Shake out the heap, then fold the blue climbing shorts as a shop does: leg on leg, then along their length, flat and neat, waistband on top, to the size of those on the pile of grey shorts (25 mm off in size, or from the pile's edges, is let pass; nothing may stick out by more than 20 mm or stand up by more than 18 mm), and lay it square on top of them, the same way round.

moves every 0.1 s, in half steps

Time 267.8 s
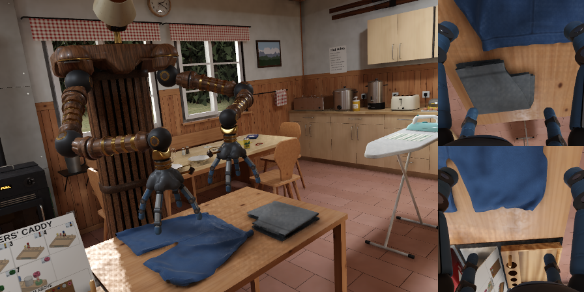C511 R448612518499600500480500402195t500390679i610500679m500610679r391500679e351542559 L511608592499600501403499524195t500610679i610500679m500390679r390500679e535514691

R502478435 L537492431e483496439
R503480437 L535494435498496499500e480498440
R502486450 L529496447498496499500e480500449
R501490465 L520498463498496499500e484500459
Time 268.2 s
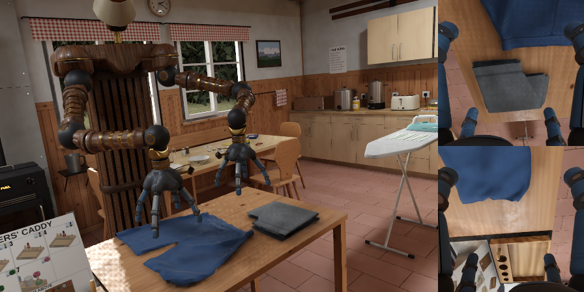C511 R449608505499600501480500402195t500390679i610500679m500610679r391500679e357534556 L519607578499600501402499520195t500610679i610500679m500390679r390500679e532513679

R500494482 L509498482e490502475
hold
hold
hold
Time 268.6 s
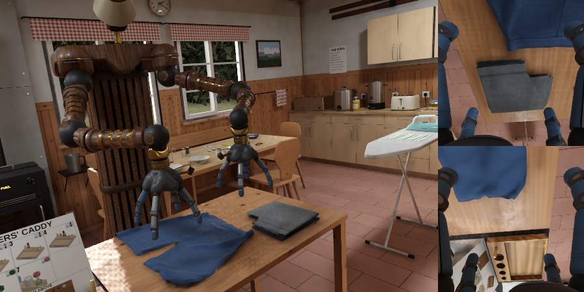C511 R449607502499600500480500402195t500390679i610500679m500610679r391500679e359533556 L520607575499600500402499519195t500610679i610500679m500390679r390500679e531513677

hold
hold
R497500501
R496500500
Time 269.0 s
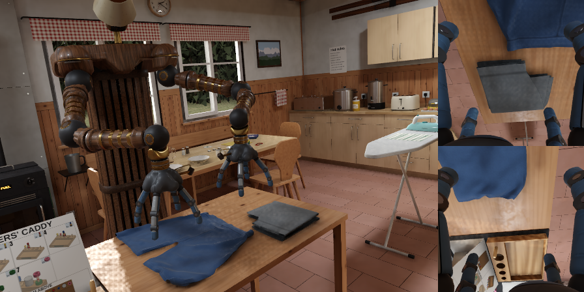C511 R449608502499600500480500402195t500390679i610500679m500610679r391500679e359533556 L521607575500600500402499519195t500610679i610500679m500390679r390500679e531513677

hold
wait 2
Ri502500499r497500499
Ri511500495r488500495
Ri517500492r479500489
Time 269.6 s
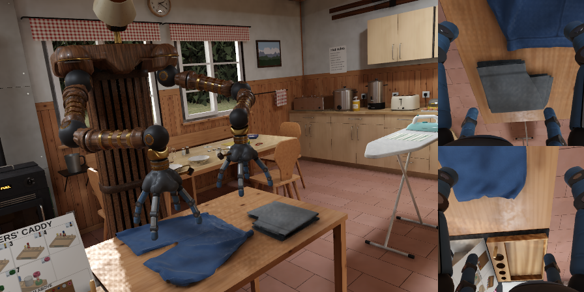C511 R449608502499600500480500402195t500390679i613500678m500610679r387500678e358533556 L521607575500600500402500519195t500610679i610500679m500390679r390500679e531513677

Ri529500483r476500486
Ri522500486r478500486
Ri516500489r481500487
Ri510500492
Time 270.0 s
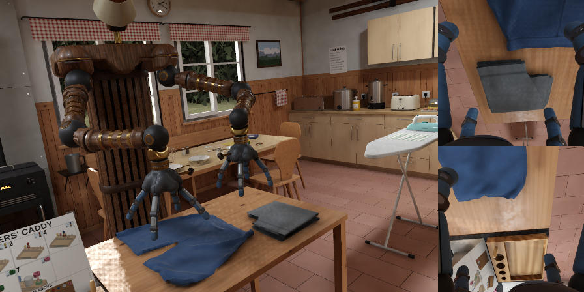C511 R449608502499600500480500402195t500390679i640500663m500610679r360500662e358533556 L520607575500600500402500519195t500610679i610500679m500390679r390500679e531513677

hold
hold
Li502500499r498500499
Li512500495r489500495
Li521500490r479500490
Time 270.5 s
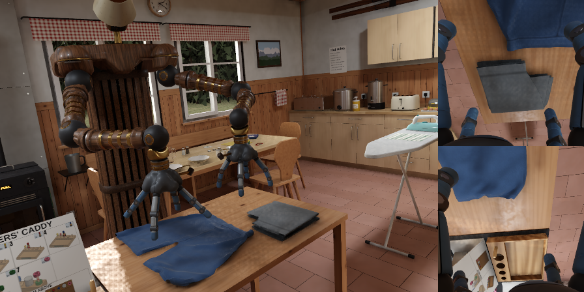C511 R449608502499600500480500402195t500390679i645500658m500610679r354500658e358533556 L520607575500600500402500519195t500610679i615500677m500390679r385500677e531513677

Li526500486r470500483
Li519500488r478500487
Li515500490r484500488
Li510500492r492500493
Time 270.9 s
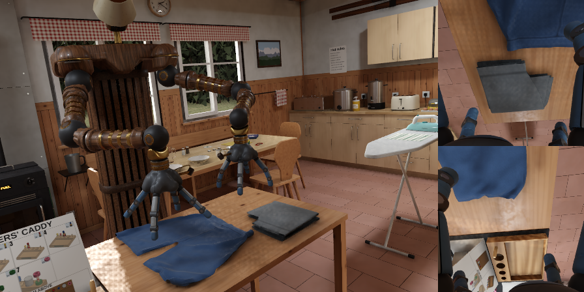C511 R449608502499600500480500402195t500390679i645500658m500610679r354500658e358533556 L520607575500600500402500519195t500610679i641500662m500390679r358500661e531513677

Li508500494
Lr495500496
R496500503 L497502501i505500496
R496512503e513506500 L497512501i502500498e495518491
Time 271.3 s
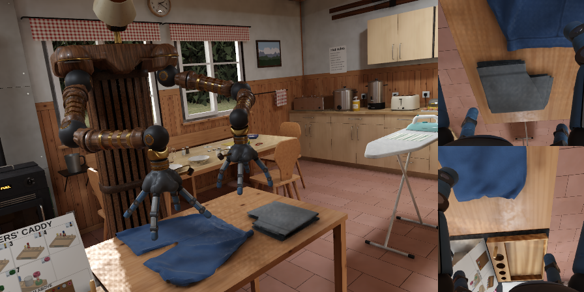C511 R449608502499600500480500402195t500390679i645500658m500610679r354500658e358533556 L520608575500600500402500519195t500610679i645500658m500390679r355500658e531513677

R498526504e513522500 L497526501r499500499e495532491
R499540502e515534501 L499538502i501500499e495542491
R499548502e516540503 L499548502e494548490
R497546501e514540504 L497548501i503500497e494550490
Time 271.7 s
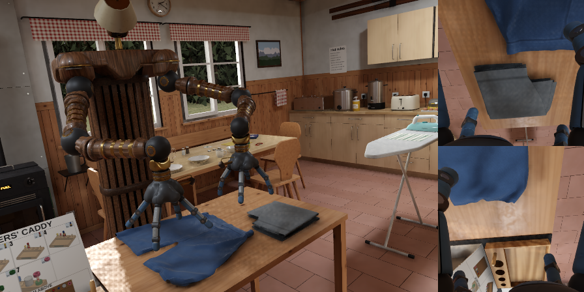C511 R449618502499600500480500402195t500390679i645500658m500610679r354500658e359541556 L521618575499600500402499519195t500610679i644500659m500390679r354500658e531521677

R496540503e513536502 L496540503e495546491
R496536503e513534502 L496534503e495542491
R496534503e513534502 L496534503e495540491
R497534501e513534500 L497534501e495540491
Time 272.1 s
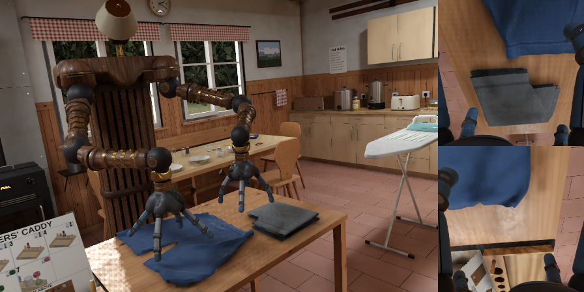C511 R449627502499600500480500402195t500390679i645500658m500610679r354500658e359550556 L520627576500600500402500519195t500610679i643500660m500390679r354500658e531530677

R497538501e513536500 L499538502i504500496e495544491
R497540501e513538502 L499540502e495546491
R498540504e513538502 L499540502e495544491
R498532504e512534499 L497532501e495540491
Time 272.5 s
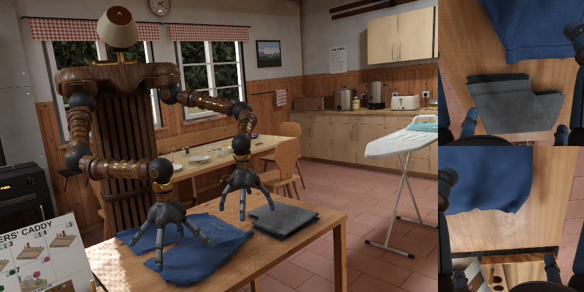C511 R449636502499600500480500402195t500390679i645500658m500610679r354500658e359559556 L521636575499600500402499519195t500610679i643500660m500390679r354500658e531540677

R497520501e510524498 L497518501e497530492
Re512508499
hold
hold
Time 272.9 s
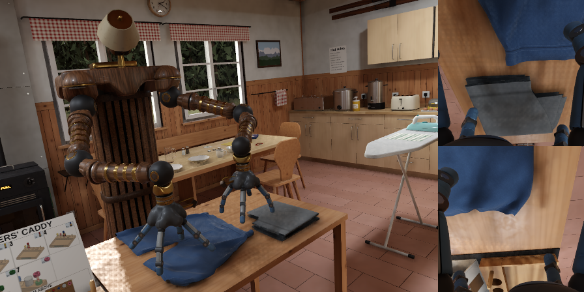C511 R449637502499600500480500402195t500390679i645500658m500610679r354500658e358563555 L520637575500600500402500519195t500610679i643500660m500390679r354500658e531543677

hold
hold
R499502502t500504500m500496500 L497504501t500495500i503500498m500505500
R497504501t500510500m500490500 L497506501t500490500m500510500
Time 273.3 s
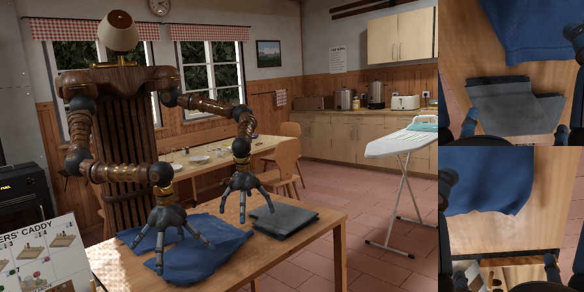C511 R449638502499600500480500402195t500392679i645500658m500608679r354500658e359563555 L520638575499600500402499519194t500607679i644500659m500393679r354500658e531543677

R496506500t500511500m500488500 L499508502t500488500m500512500
R496508498t500510499m500490499 L499510502t500490500m500512500
R498510499t500507499m500490499 L497512501499498497500t500493500m500512500
R496510498t500506500m500490500 L496512500t500495500m500512500
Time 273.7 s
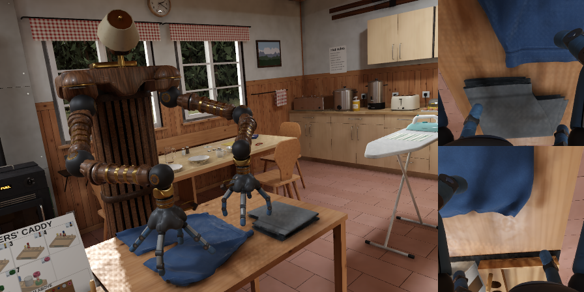C511 R449640501499600500480500402169t500405679i645500658m500593679r354500658e359563556 L520640575500600500402500519166t500594679i646500658m500408679r354500658e530545677

R496510498t500505500m500488500 L497512501t500495500m500512500
R497510496501500498500t500506500m500488500 L497514501t500494500m500512500
R499510497t500507500m500489500 L497514501500498500500t500492500m500512500
R496510498t500508500m500488500 L498512499t500492500m500512500
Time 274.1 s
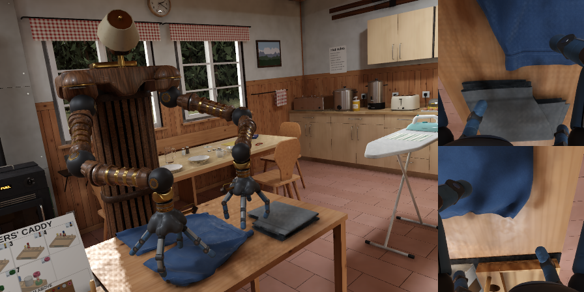C511 R449643500500600501480501402148t500413679i645500658m500580679r354500658e360564556 L520644575500600500402500518144t500586679i646500657m500423679r354500658e529547677

R496510498t500508500m500488500 L498510499t500492500m500512500
R496510498t500508500m500488500 L497512501t500492500m500512500
R498508499t500508500m500488500 L497512501t500492500m500512500
R498508499t500508500m500488500 L497512501500498500500t500491500m500512500e493504488
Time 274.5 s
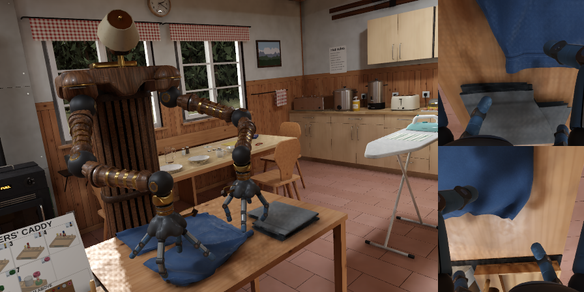C511 R449645499500600501480501402124t500423679i645500658m500566679r354500658e361564557 L520647575500600500402500517120t500577679i646500657m500436679r354500658e529548676

R498510499t500508500m500488500 L497512501t500491500m500512500
R496510498500498500500t500509500m500488500 L499512502t500490500m500512500
R496508498t500511500m500488500 L499512502t500488500m500512500
R497508496t500512500m500488500 L497512501t500488500m500512500
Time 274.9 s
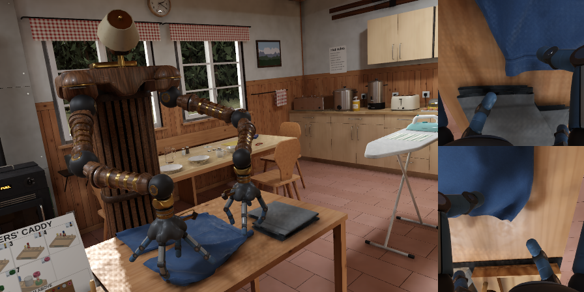C511 R449648499500600501481501402098t500434679i645500658m500552679r354500658e362564557 L520650575500600500401500517093t500564679i646500657m500450679r354500658e528549675

R496510498t500512500m500488500 L497512501500498500500t500488500m500512500
R496510498t500512500m500488500 L497512501t500488500m500512500
R498510499t500512500m500487500 L498510499t500488500m500512500
R498508499t500512500m500487500 L500510500t500488500m500512500
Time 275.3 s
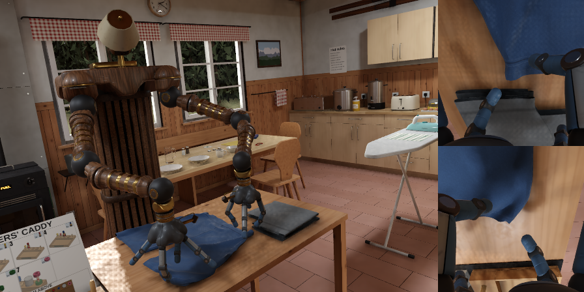C511 R449651498500600501481501402069t500449679i645500658m500538679r354500658e364565558 L520653574500600500401500516065t500549679i646500657m500464679r354500658e527551675

R496508498t500512500m500494500 L499512502498498499500t500488500m500505500
R496510498t500512500m500494500 L496512503t500487500m500506500
R498510499t500512500 L497512501t500487500m500504500
R498508499t500509500m500498500 L498512499t500494500m500502500
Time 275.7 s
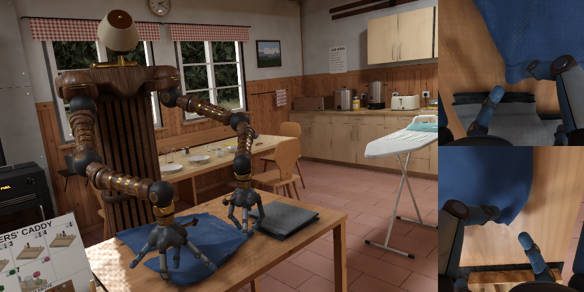C511 R449653497500600501481501402047t500464679i645500658m500531679r354500658e365565559 L520656574500600500401500515043t500533679i646500657m500471679r354500658e526553675

R496506498t500507497i499500500m500486494r502500501 L497510501t500492496i497500503m500514494r503500502
R497504501t500502500i501500499m500499500r500501500 L497506501500498500500t500497500i501500500m500501500r500500499
Rt500503499i501500499m500495498r500500499 Lt500494498i499500501m500507497r501500500
R496498503t500511496i500500499m500488494r501500500 Lt500488495i496500503m500515492r504500504
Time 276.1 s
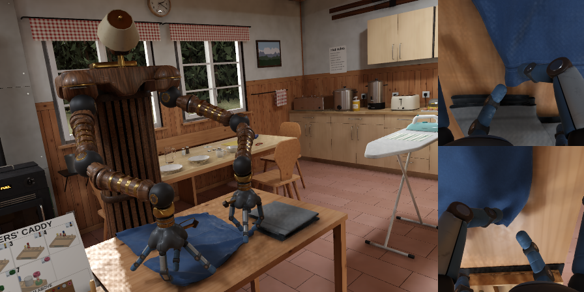C511 R449654496500600501481501402037t500469678i643500660m500526677r357500660e366565559 L520658574500600500401500514031t500527678i645500659m500477677r356500658e525554674

Rt500502500i503500497m500504501r497500497 Lt500500501i500500499m500496502r498500499
Rt500499502i504500496r497500497 Lt500503502i504500496r498500499
Ri505500496r493500494 Lt500506504i507500494
Ri505500496r497500497 Lm500494502
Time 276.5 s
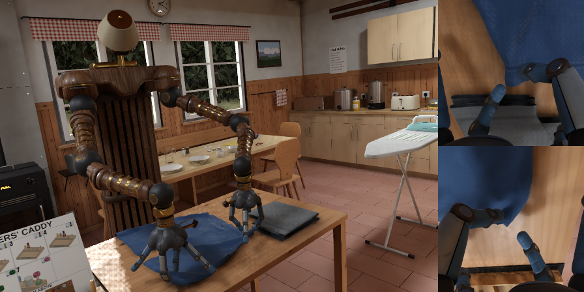C511 R448654496500600501481501402039t500470679i643500661m500529678r358500661e366565559 L520658574500600500401500514034t500528678i643500661m500473679r354500657e525554674

Ri505500496r495500496
R496496503i502500498 Li502500498
hold
Rr499500499
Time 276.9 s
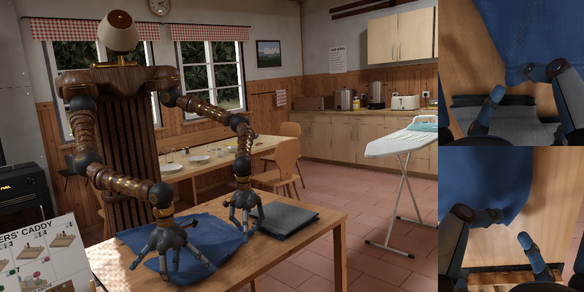C511 R448654496500600501481501402040t500470679i646500658m500530678r354500658e366565559 L520658574500600500401500514036t500528679i644500660m500472679r354500657e525554674

R498498504 Li502500498
hold
R498500504
R496506503 L499502502
R497514501 L499506502
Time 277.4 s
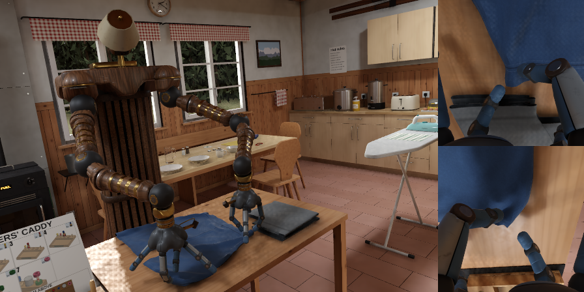C511 R448655497500600501481501402040t500470679i646500658m500530678r354500658e366565559 L520658574500600500401500514036t500528679i644500660m500472679r354500657e525554674

R497522501 L497510501e492502485
R498526504 L497512501
R498526504 L496512503
R496522503 L498510504
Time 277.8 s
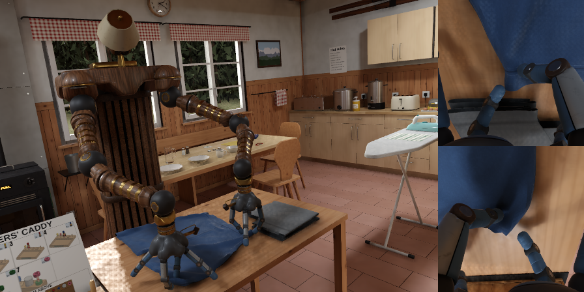C511 R449661496500600501481501402040t500470679i646500658m500530678r354500658e369566561 L520661574500600500401500514036t500528679i644500660m500472679r354500657e525555674

R496516503 L499508502
R496510503
L496500503
hold
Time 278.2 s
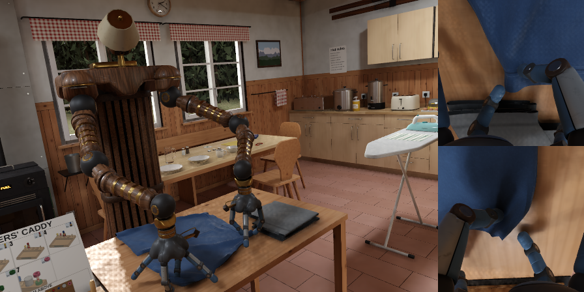C511 R449664496500600501481501402040t500470679i646500658m500530678r354500658e371566562 L520662574500600500401500514036t500528679i644500660m500472679r354500657e524556673

hold
Rt500500499
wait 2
L499502502
L499506502
L497506501
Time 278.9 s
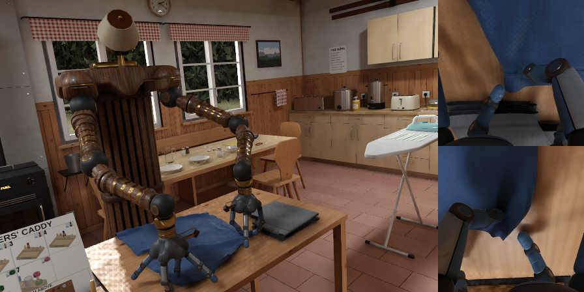C511 R449664496500600501481501402040t500470678i646500658m500530678r354500658e370567562 L520663575500600500401500514036t500528679i644500660m500472679r354500657e524556673

L497506501r501500501
Rt500500501 L497508501
L499510502r501500501
L499496502498500499500
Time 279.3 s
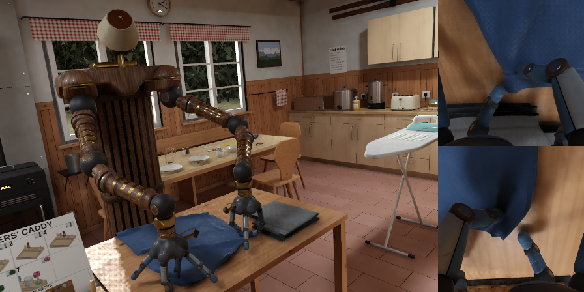C511 R448664496500600501481501402040t500470679i646500658m500530678r354500658e370567562 L520664574500600501401500514036t500527679i644500660m500472679r352500656e523557672

hold
Lr502500501
Lr498500498
Lr499500499
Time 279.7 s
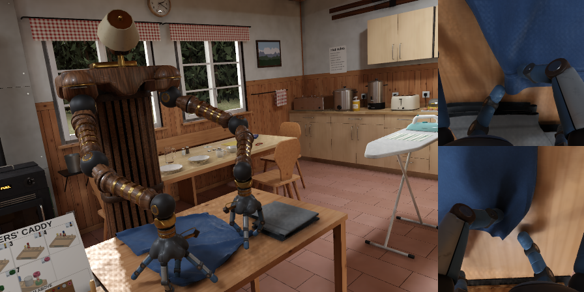C511 R449664496500600501481501402040t500470679i646500658m500530678r354500658e370567562 L520664575501600501401501514036t500527679i644500660m500472679r353500656e523557672

Lr501500501
Rt500505500m500497501 Lt500496500i502500498m500504500
R498498504t500506500m500496501 L499502502m500505500
Rm500495500 Lt500495500m500505500
R498500504t500506499m500494499 L497502501t500495500m500506500
